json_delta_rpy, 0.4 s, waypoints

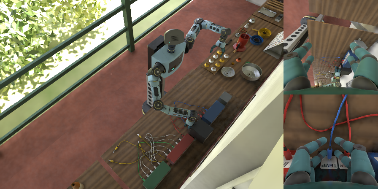R 514 -242 846, -1 0 -100, -4 100 0, 16, tips 19 -16 131, 19 16 131, -19 16 131, -19 -16 131. L 298 410 1136, 4 -27 -96, 98 17 -1, 88, tips 19 52 131, 19 -52 131, -19 -52 131, -19 52 131. Base. Camera 774 -1025 2594, -40 35 -85, 72 70 -5

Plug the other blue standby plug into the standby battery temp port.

{"right": {"position": {"x": -3.6, "y": 0.8, "z": -1.0}, "rotation": {"roll": 0.5, "pitch": -0.6, "yaw": -2.6}, "thumb": {"thumb_x": 0.0, "thumb_y": -0.1, "thumb_z": 0.0}, "index": {"index_x": 0.0, "index_y": 0.1, "index_z": -0.1}, "middle": {"middle_x": 0.0, "middle_y": -0.1, "middle_z": 0.1}, "ring": {"ring_x": 0.0, "ring_y": -0.2, "ring_z": -0.2}}, "left": {"position": {"x": 0.0, "y": 0.1, "z": 0.0}, "rotation": {"roll": 0.1, "pitch": 0.0, "yaw": 0.0}, "thumb": {"thumb_x": 0.0, "thumb_y": 0.5, "thumb_z": 0.2}, "index": {"index_x": 0.0, "index_y": 0.0, "index_z": 0.7}, "middle": {"middle_x": 0.0, "middle_y": 0.3, "middle_z": 0.3}, "ring": {"ring_x": 0.0, "ring_y": 0.8, "ring_z": -0.1}}}
